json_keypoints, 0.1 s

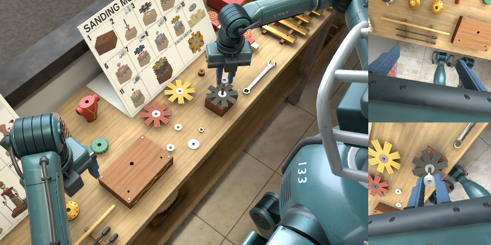R 443 -189 117, 0 0 -100, -70 -71 0, 21. L 442 332 254, 0 0 -100, 0 -100 0, 110. Base. Camera 93 438 952, 34 -44 -83, -77 -63 2
{"right": {"points": [442.6, -188.4, 236.8, 457.2, -174.5, 116.8, 428.7, -203.3, 116.8]}, "left": {"points": [441.7, 332.0, 373.6, 441.7, 267.0, 253.6, 441.7, 397.0, 253.6]}, "base": [0.0, 0.0, 0.000]}

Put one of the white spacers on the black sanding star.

{"right": {"points": [442.6, -188.4, 233.8, 454.4, -177.3, 113.8, 431.5, -200.5, 113.8]}, "base": [-0.2, 0.0, 0.000]}
